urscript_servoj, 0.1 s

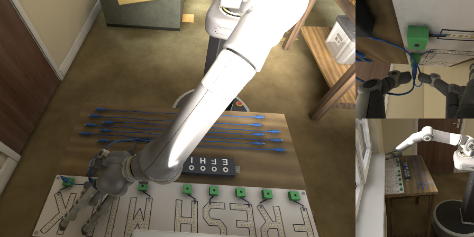R joints -17 72 -35 70 -46 42 7, 794 -251 55, 23 -77 -59, 96 29 -1, 13, tips 0 -19 158, 30 125 157, 0 17 160, -30 122 159. Torso joints 767. Base. Camera 892 53 645, -54 -19 -82, -35 94 2
servoj([-0.2912, 1.2556, -0.6118, 1.2224, -0.8012, 0.7387, 0.1222])
rq_move(233)
set_thumb([0.000, -0.019, 0.158])
set_index([0.030, 0.125, 0.157])
set_middle([0.000, 0.017, 0.160])
set_ring([-0.030, 0.122, 0.159])
set_torso([0.767])
set_base([0.000, 0.000, 0.0000])

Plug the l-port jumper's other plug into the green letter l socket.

servoj([-0.2943, 1.2517, -0.6123, 1.2257, -0.8014, 0.7404, 0.1213])
rq_move(249)
set_thumb([0.000, -0.015, 0.158])
set_index([0.030, 0.124, 0.157])
set_middle([0.000, 0.013, 0.160])
set_ring([-0.030, 0.124, 0.157])
set_base([0.000, 0.000, 0.0001])
